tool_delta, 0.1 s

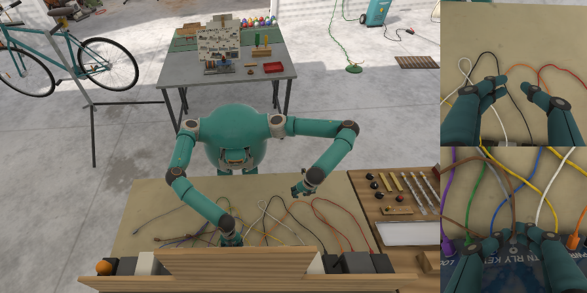R -48 1124 383, 6 100 -6, 100 -6 3, 5, tips 0 -13 145, 12 8 146, -12 11 147. L 293 1044 597, -5 98 22, 100 5 -1, 22, tips 0 20 146, 12 -18 147, -12 -19 146. Base. Camera 2038, -7 74 67, 100 10 0

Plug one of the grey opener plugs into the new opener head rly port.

R493500502500500499495t500516493i500490496m500488495 L500500500500500500501t500500500i500500500m500500500 B500500500
